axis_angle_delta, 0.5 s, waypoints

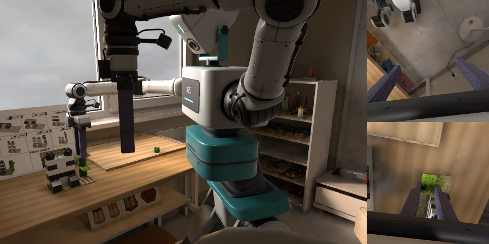R 524 -288 103, 0 0 -100, -49 87 0, 31. L 355 260 316, 0 0 -100, 0 100 0, 128. Base. Camera 369 811 467, -24 -95 -22, -97 24 0

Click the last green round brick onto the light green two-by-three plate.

right position: -0.1 0.0 0.4; rotation: 0.54 -0.84 -0.06 0.1; gripper: 4.4
left position: 0.0 0.0 0.1
base: 0.0 0.0 0.0
